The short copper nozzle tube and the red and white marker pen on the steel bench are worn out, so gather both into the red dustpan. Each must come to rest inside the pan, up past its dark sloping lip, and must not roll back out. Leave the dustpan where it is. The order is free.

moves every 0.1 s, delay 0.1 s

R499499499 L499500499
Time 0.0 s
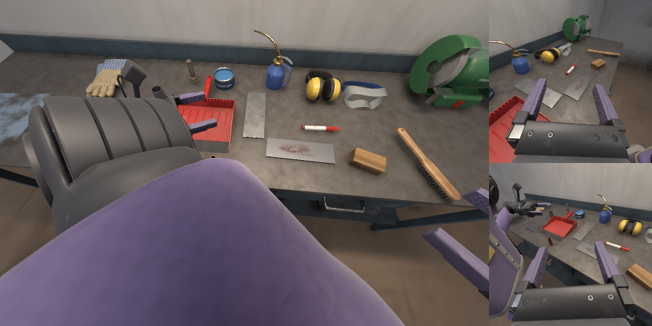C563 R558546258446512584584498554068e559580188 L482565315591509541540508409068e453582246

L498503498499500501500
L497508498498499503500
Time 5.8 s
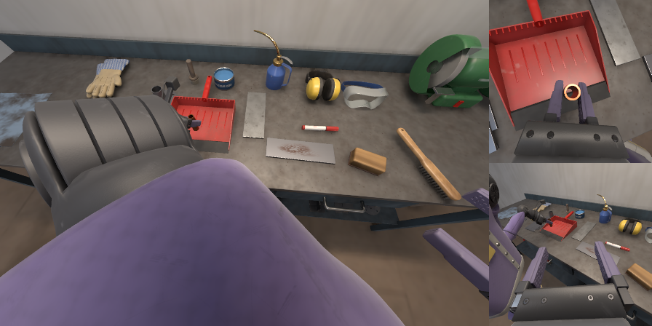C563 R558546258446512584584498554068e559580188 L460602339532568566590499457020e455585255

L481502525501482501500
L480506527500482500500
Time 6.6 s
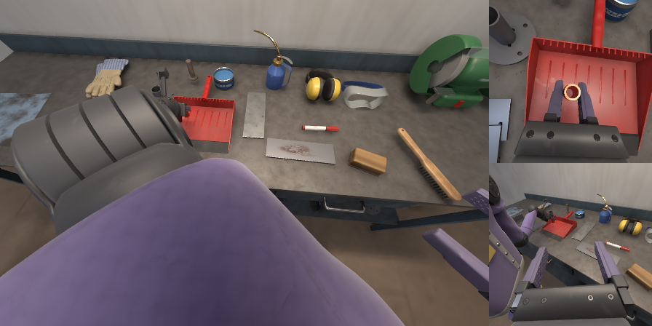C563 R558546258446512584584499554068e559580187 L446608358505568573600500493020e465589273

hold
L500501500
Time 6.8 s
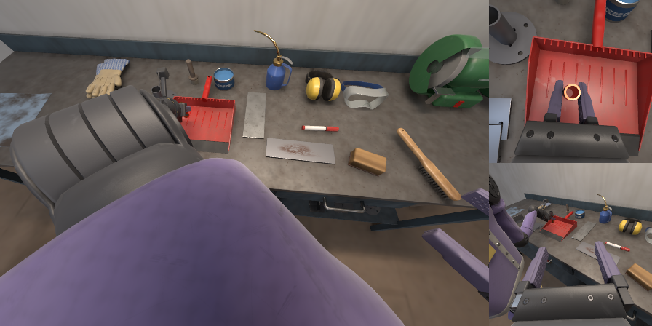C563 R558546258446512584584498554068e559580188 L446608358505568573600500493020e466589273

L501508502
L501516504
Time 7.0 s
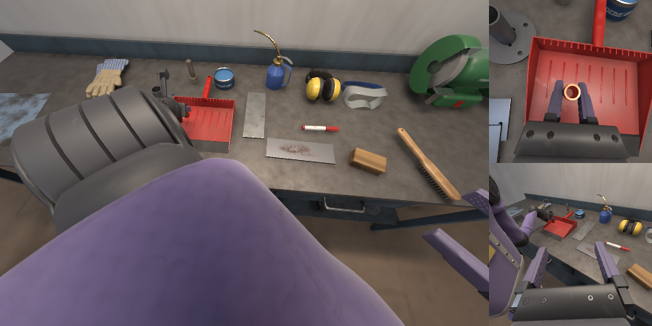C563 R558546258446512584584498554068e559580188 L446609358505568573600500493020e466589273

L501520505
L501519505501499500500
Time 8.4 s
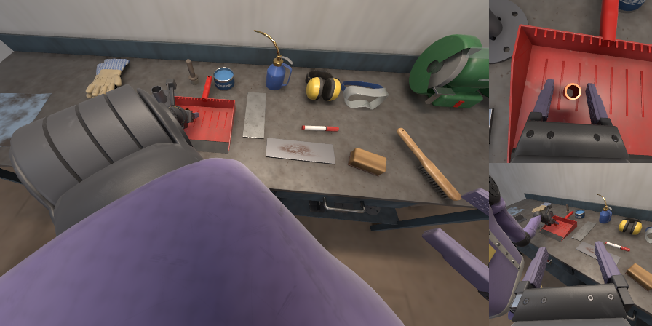C563 R558546258446512584584499554068e559580187 L447620361505568573600500494046e467589275

hold
L500499499
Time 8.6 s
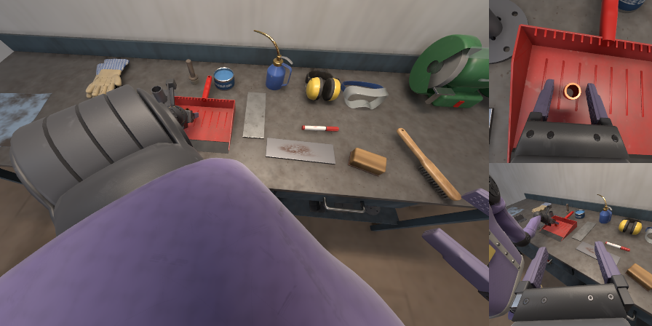C563 R558546258446512584584499554068e559580188 L447619361505568573600500494046e467589275

hold
hold
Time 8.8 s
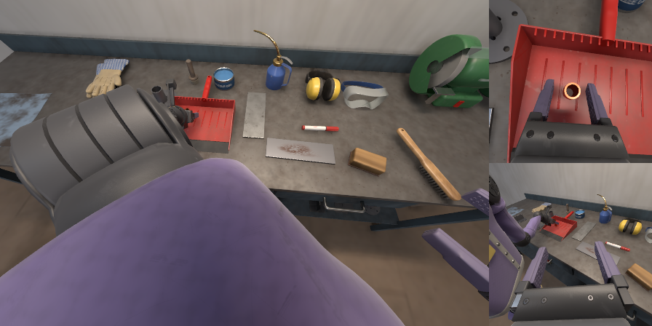C563 R558546258446512584584499554068e559580188 L447619361505568573600500494046e467589275

hold
hold
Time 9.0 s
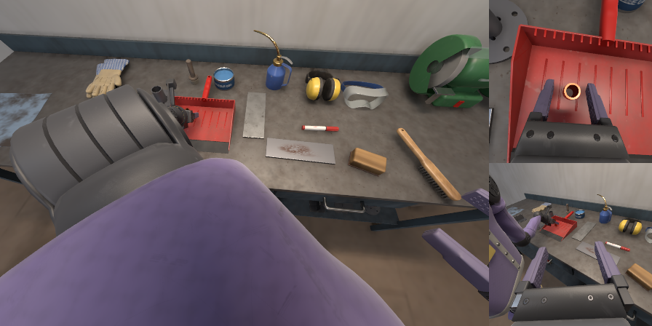C563 R558546258446512584584499554068e559580188 L447619361505568573600500494046e467589275

hold
L500499498
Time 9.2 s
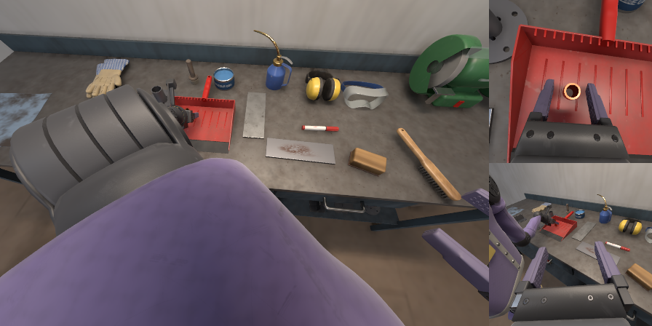C563 R558546258446512584584499554068e559580188 L447619361505568573600500494046e467589275

hold
hold
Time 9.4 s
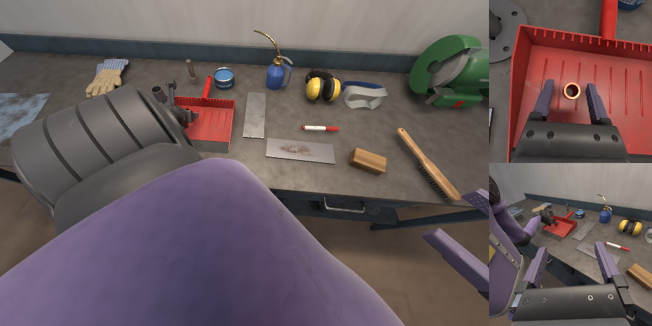C563 R558546258446512584584499554068e559580188 L447619361505568573600500494046e467589275

hold
L499491493
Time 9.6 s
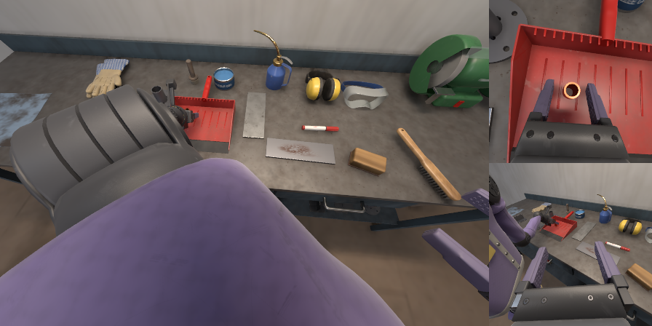C563 R558546258446512584584499554068e559580188 L447619361505568573600500494046e467589275

L500482486
L505474482500503499500
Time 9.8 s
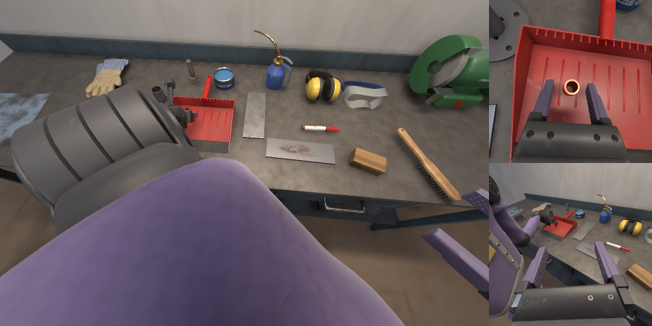C563 R558546258446512583584499554068e559580187 L447617359505568573600500494046e467589274

L512469480500506499500
L527471485500511500500e499501489
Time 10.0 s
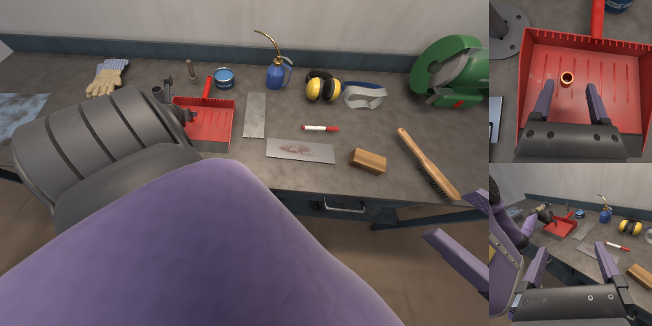C563 R558546258446512583584498554068e559580188 L449611355507568573600500491046e467589271

L541476491501516500522e500501495
L548481496501518499500e503500501
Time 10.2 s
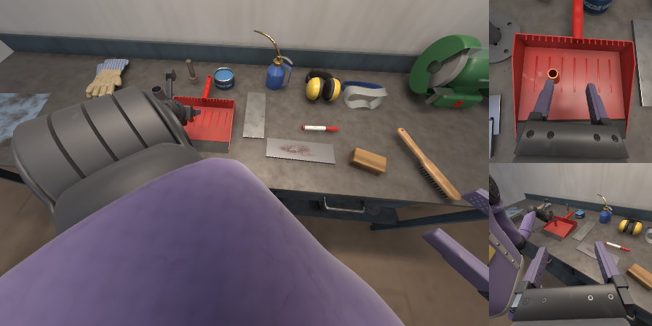C563 R558546258446512584584498554068e559580188 L456605353514568572598500481046e467589269

L550484498500519499500
L550485499500520499500
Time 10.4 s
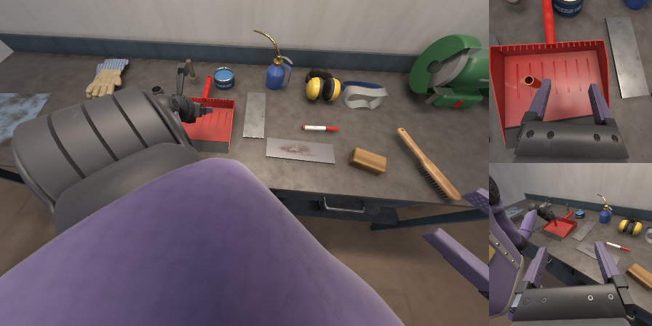C563 R558546258446512584584499554068e559580188 L467601352523568570595500468062e468590268

L549486498501520499500
L549488498501520499500
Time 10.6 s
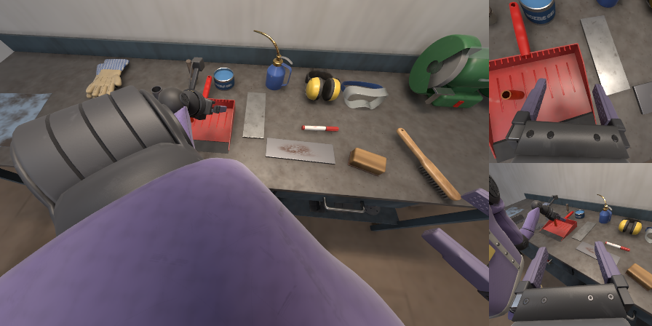C563 R558546258446512584584499554068e559580188 L478598352534568566589500455068e469590270

L549490498500519499500
L550492498500519499500
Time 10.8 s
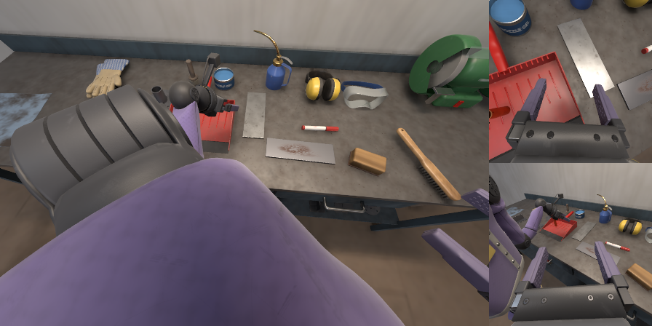C563 R558546258446512584584499554068e559580188 L489596352543567560582500442068e471589273

L549494497501520499500
L549496497501520499500
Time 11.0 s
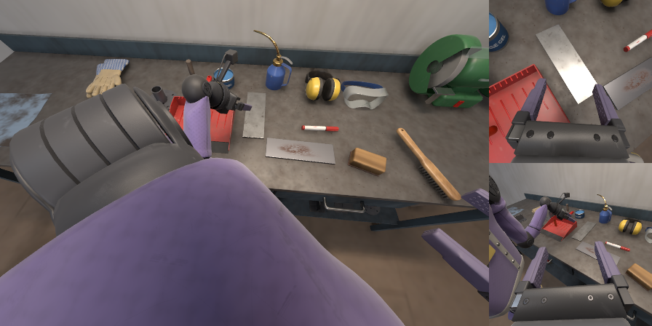C563 R558546258446512584584499554068e559580188 L500595352551567554573500431068e473589276

L548498497500519499500
L548499497500519499500e511495519
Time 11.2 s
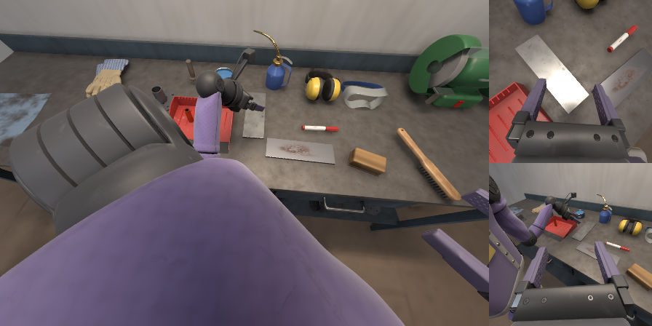C563 R558546258446512584584499554068e559580187 L510594352559567546562499421068e475588279

L548500496501519499500
L545501497501519499500
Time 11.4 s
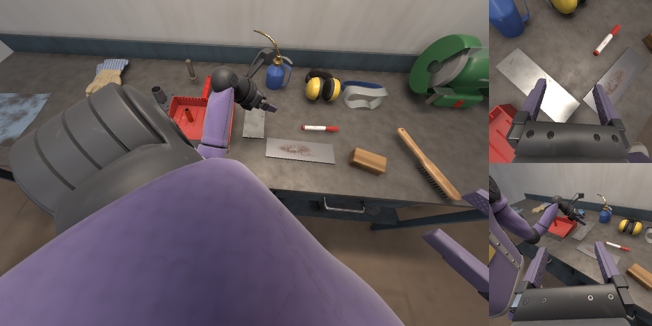C563 R557546258446512584584499554068e558580187 L521594351565567537550499413068e478587283

L542501497501517499500
L533500497501513499500
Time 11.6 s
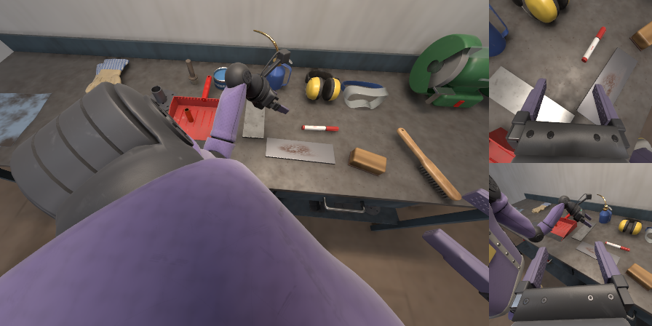C563 R557546258446512584584499554068e559580187 L531595351570566528537499407068e481585287

L522499497500509499500
L511499498500505500500
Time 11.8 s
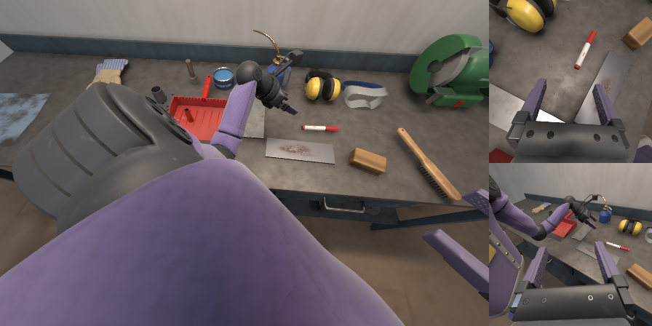C563 R557546258446512584584499554068e558580187 L538595350572566522529500404068e484584290

hold
hold
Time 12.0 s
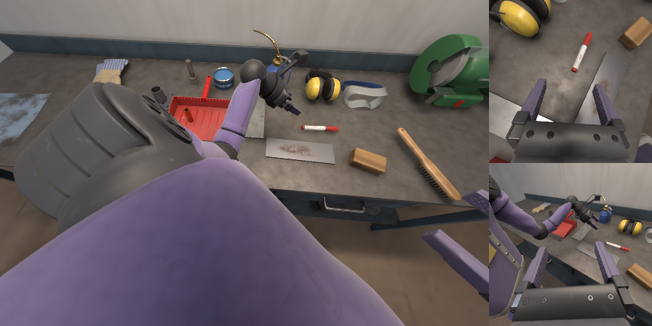C563 R557546258446512584584499554068e558580187 L540595350572566520527499404068e485583292

hold
R499501499 L499498499
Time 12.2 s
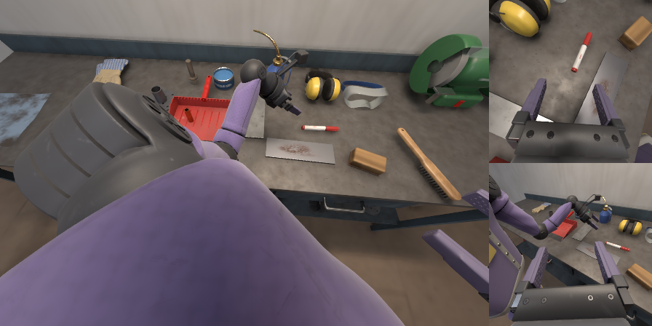C563 R557546258446512584584499554068e558580187 L540595350572566520527500404068e486583292

R500504499e503500496 Le501502503
R500508499e505503492 Le502506504
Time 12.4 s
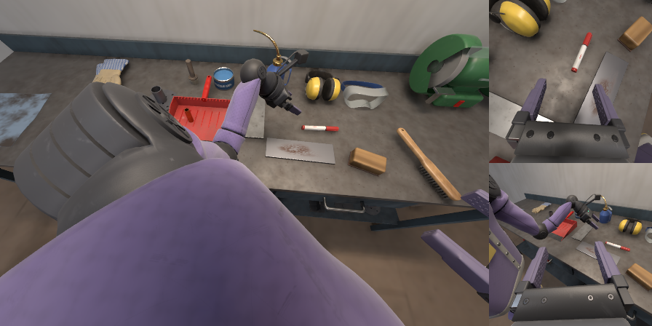C563 R557546258446512584584498554068e558580187 L539595350572566520527500404068e486583292

R499511499e505507493 Le503510506
R499514499e505511494 Le504512507
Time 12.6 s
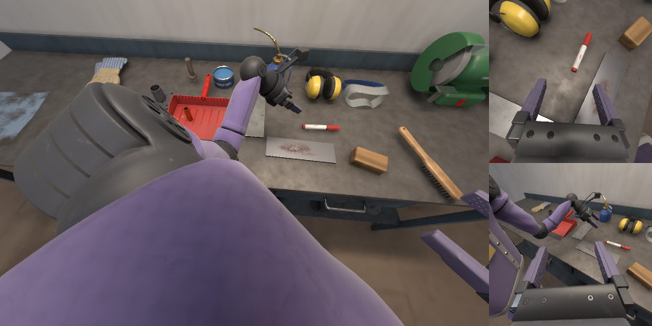C563 R557546258446512584584499554068e559578185 L539593350572566520527499404068e486582292

R499517499e505513495 Le504513508
R499518499e504514495 Le504514509
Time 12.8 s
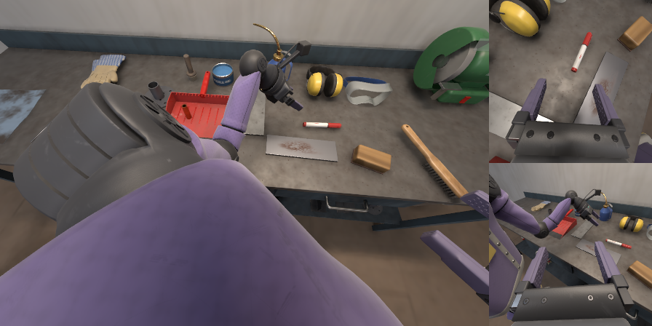C563 R557546258446512584584499554068e559577183 L539589350572566520527500404068e486581293

R499517499e504514495 Le505513509
R499516499e504513496 Le505512508
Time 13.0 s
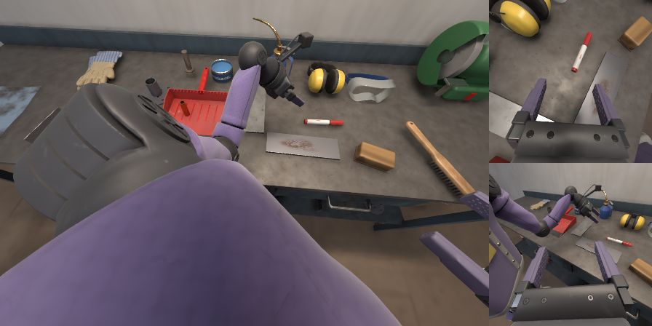C563 R557546257446512584584499554068e560576181 L539585350572566520527500404068e486580294

R499514499e504511497 Le504510508
R498511498e503508497 L500500500e503508506
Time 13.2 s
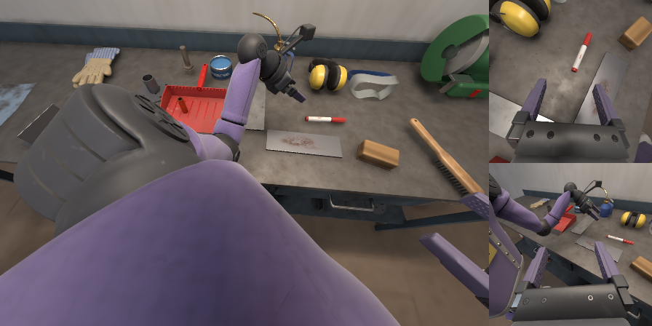C563 R556546257446512584584499554068e560575180 L538581349572566520527500404068e486579296

R498507498e503504497 Le503505504
Re503500498
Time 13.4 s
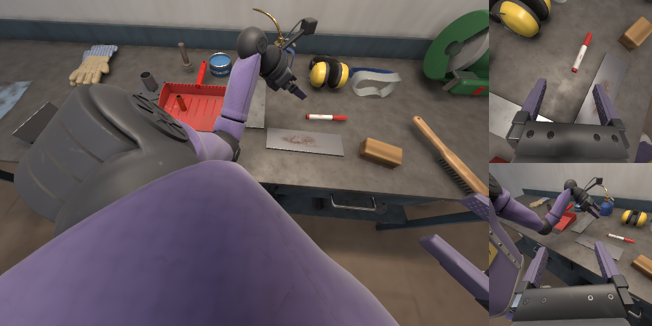C563 R556546257446512584584498554068e560575179 L538579349572566520527500404068e487579297

hold
hold
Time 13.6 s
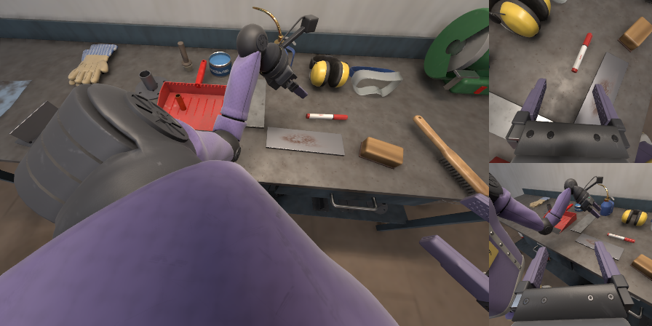C563 R556545256446512583584498554068e560574178 L538578349572566520527500404068e487579297

hold
L507499498500503500500
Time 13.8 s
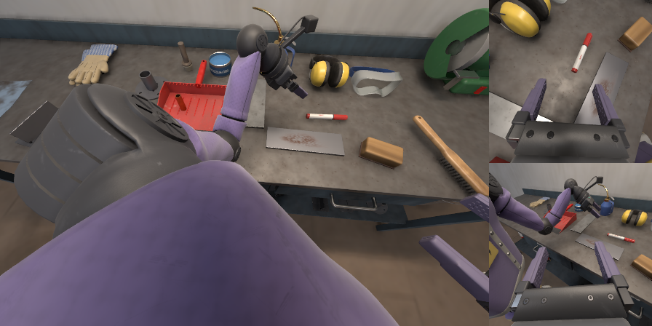C563 R556546256446512583584498554068e560574178 L538578349572566520527500404068e487579297

L517497498500507499500
L529495498500511499500
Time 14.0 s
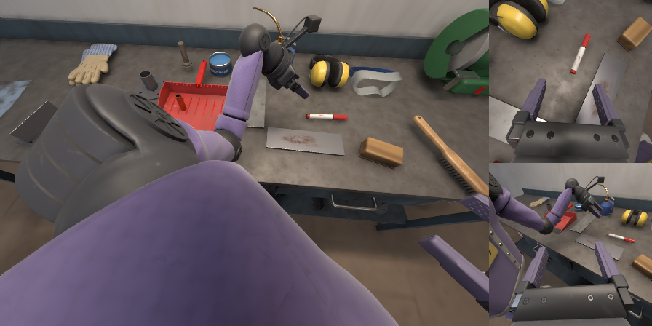C563 R556546256446512584584498554068e561574178 L541578349573566517523499403068e488579298

L538496497501514500500
L542502496501514500500
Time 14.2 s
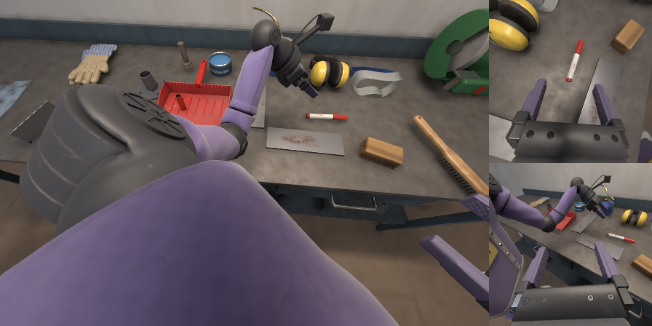C563 R556546257446512584584498554068e560574178 L548577349575566510514499401068e491576300

L539511496500513499500
L527523497501509499500
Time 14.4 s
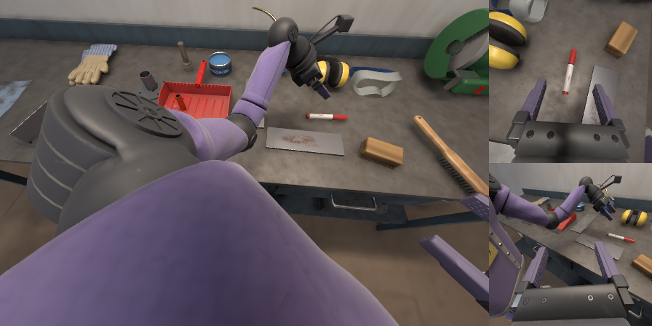C563 R556546256446512584584499554068e560574178 L558579348575566502504500400068e496572302

L516533498501505499500
L510537499
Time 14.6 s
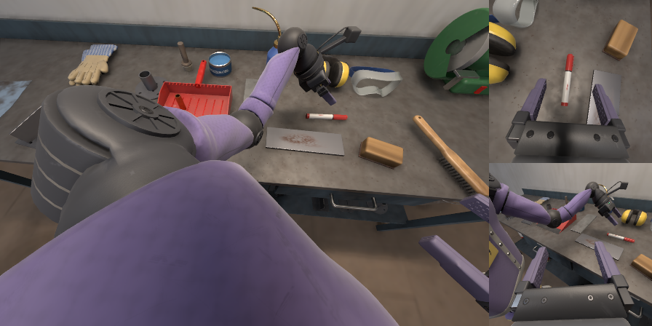C563 R556546256446512584584499554068e560574178 L563585348576565498497500400068e498569303

L507536499500501500500
L505530499
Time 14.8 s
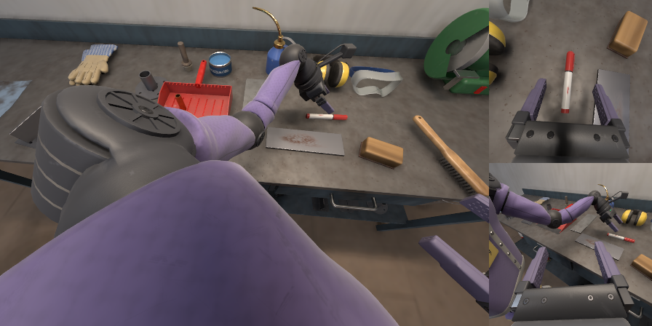C563 R556546256446512584584498554068e560574178 L565593348576565497496500400068e500570302

L503522498
L501511498501500500500
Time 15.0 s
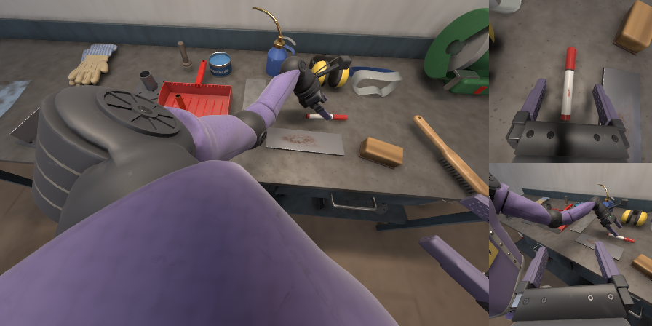C563 R556546256446512584584499554068e560574178 L567600348576565496495499400068e500569302

hold
hold
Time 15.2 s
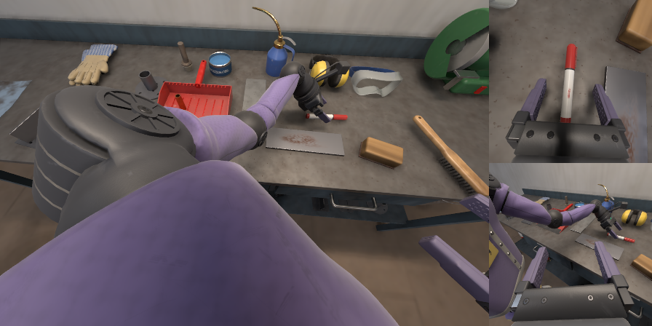C563 R556546256446512584584498554068e560574178 L567601348576565496495500400068e501569302

hold
hold
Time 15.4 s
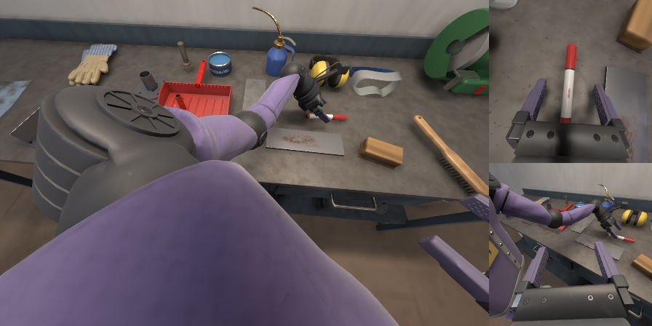C563 R556546256446512584584498554068e560574178 L567601348576565497495500400068e501569302

L498499499
hold
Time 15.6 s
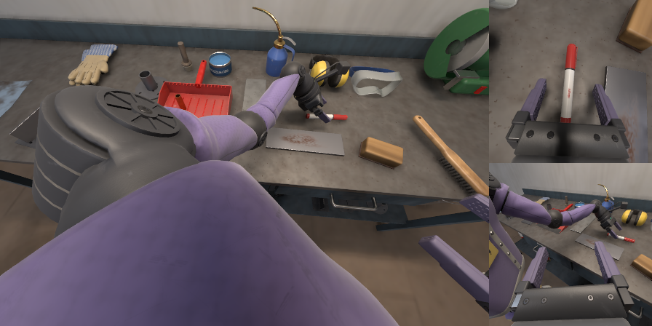C563 R556546256446512584584499554068e560574178 L567601348576565497495500400068e501569302

hold
L498499499
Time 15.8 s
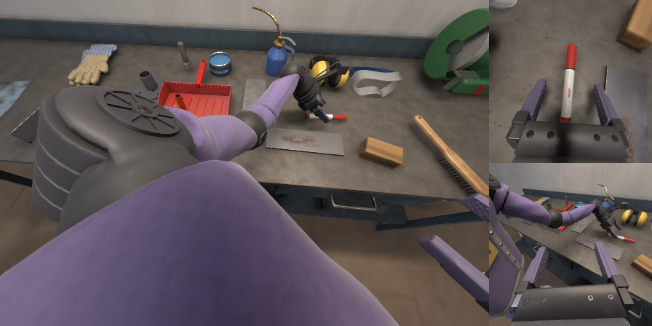C563 R556546256446512584584498554068e560574178 L567601348576565497495500400068e501569302

hold
hold
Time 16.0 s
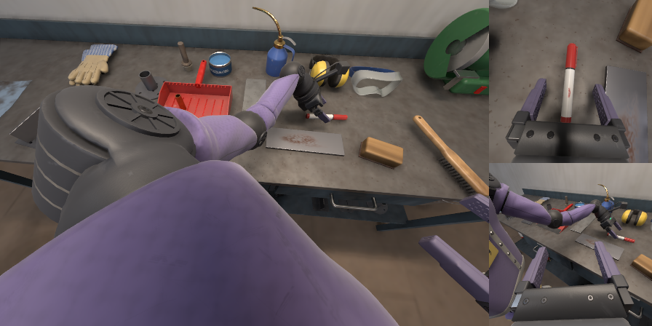C563 R556546256446512584584498554068e560574178 L567601348576565497495500400068e501569302

L502506499
L506512499
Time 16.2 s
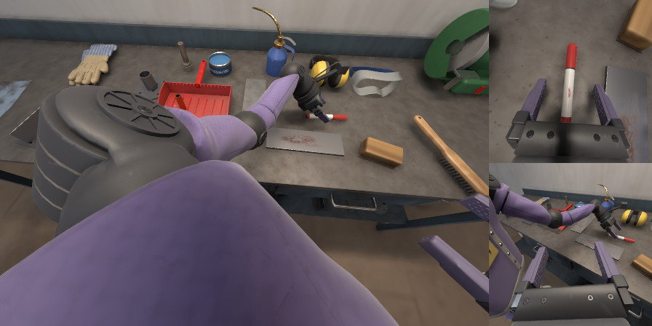C563 R556546256446512584584498554068e560574178 L567602348576565497495500400068e501569302

L506512499
L504510499
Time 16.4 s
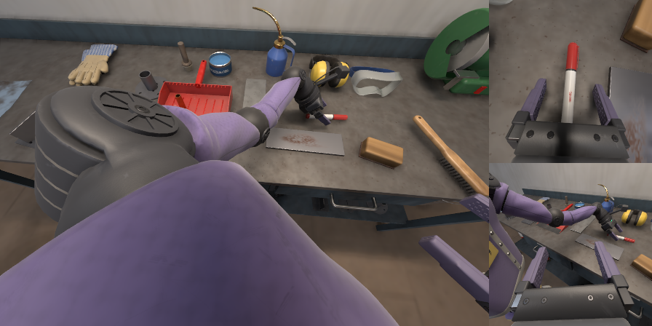C563 R556546256446512584584499554068e560574178 L569605348576565497495500400068e502567303

L501505498
hold
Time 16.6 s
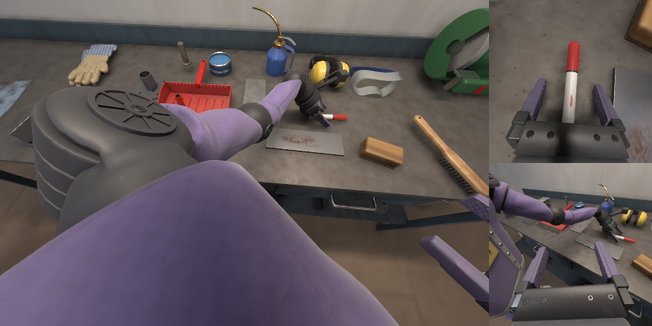C563 R556546256446512584584499554068e560574178 L570607348576565497495500400068e503565304

hold
L498498498499500500460
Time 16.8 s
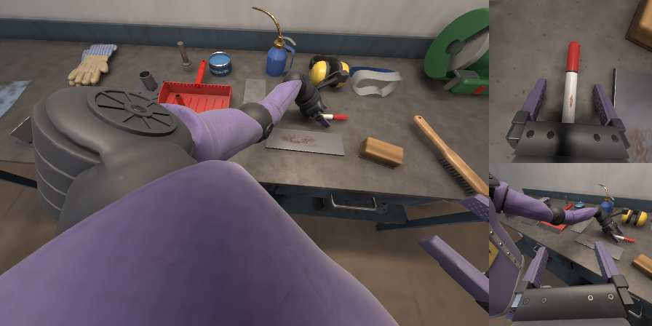C563 R556546256446512584584498554068e560574178 L570608348576565497495500400068e503565304

L498498498499500500460
L498499499500500500460
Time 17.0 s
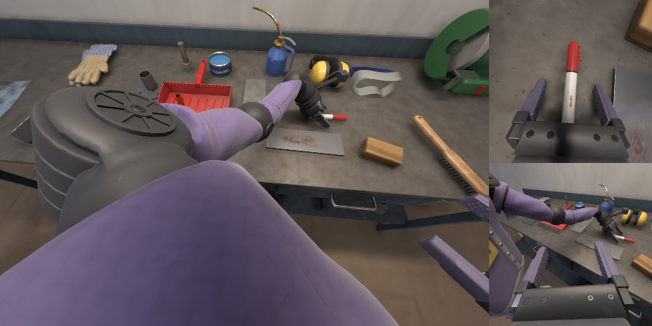C563 R556546256446512584584498554068e560574178 L570607348576565496495499400066e503565304

L498499499501500500460
L498498498500500500460
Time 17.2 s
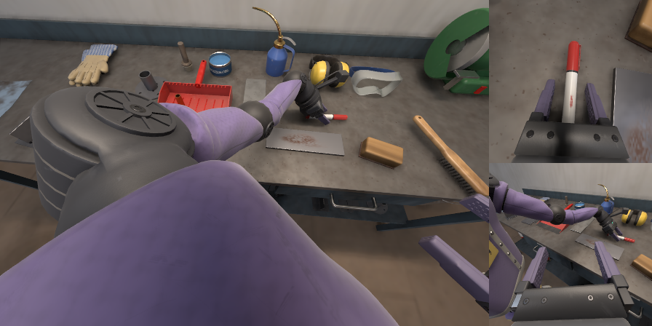C563 R556546256446512584584499554068e560574178 L570608349576565496495500400037e503565304

L498498498500500500471
L498498498
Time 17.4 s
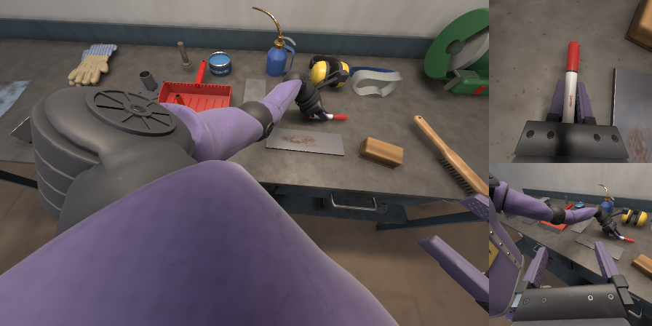C563 R556546256446512584584498554068e560574178 L570608348576565496495500400016e503565304

hold
hold
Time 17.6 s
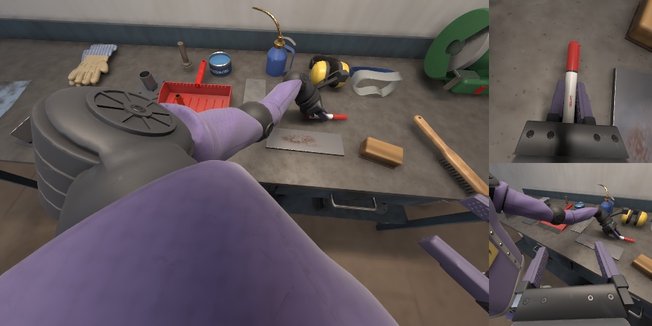C563 R556546256446512584584499554068e560574178 L570607348576565496495500400016e503565304

hold
hold
